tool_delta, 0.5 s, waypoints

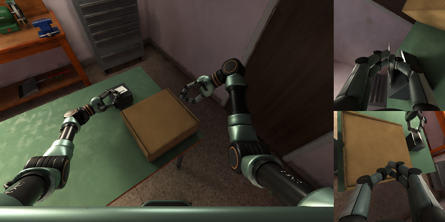R 83 531 454, -72 69 0, -40 -42 82, 0, tips 0 -4 145, 12 4 146, -12 5 146. L -270 613 547, 69 8 72, 21 93 -30, 0, tips 0 6 145, 12 -6 146, -12 -7 146. Base. Head 0 54. Camera 732, 0 81 58, 100 0 0

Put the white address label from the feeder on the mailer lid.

R500500500t500500500i500498499 L500496499500500498500t500492496i500506498m500508496 B500500500
